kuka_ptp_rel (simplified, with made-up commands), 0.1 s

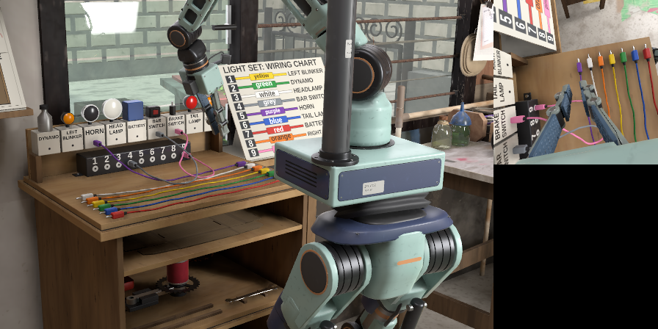R joints -40 37 -23 100 -14 48 106, 528 88 133, 12 -39 -91, -96 -27 -1, 19. Torso joints 362. Camera -1146 883 530, 85 -45 -26, -46 -89 1

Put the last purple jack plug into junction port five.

PTP_REL {A1 0.57, A2 1.64, A3 -0.52, A4 0.36, A5 0.18, A6 -1.60, A7 0.85}
